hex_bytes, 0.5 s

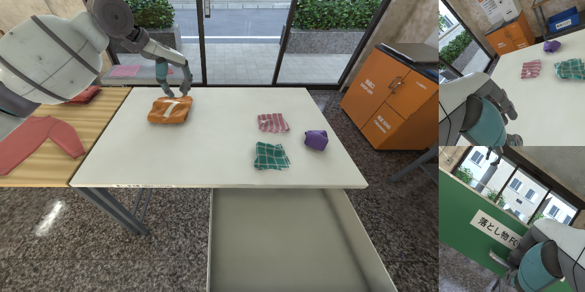R 224 692 -47, 1 79 61, 1 -61 79, 0, tips 23 51 152, 30 70 154, 6 70 155. L -147 312 539, 0 100 0, -83 0 -56, 27, tips 21 -34 153, 30 -82 154, 5 -82 154. Base. Head 0 48. Camera 1373, 0 74 67, 100 0 0

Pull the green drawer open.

8007C07CD8497FD803FFF800800800800800800800800800800800800800800800C4C800800800800800800800800800800800800800800
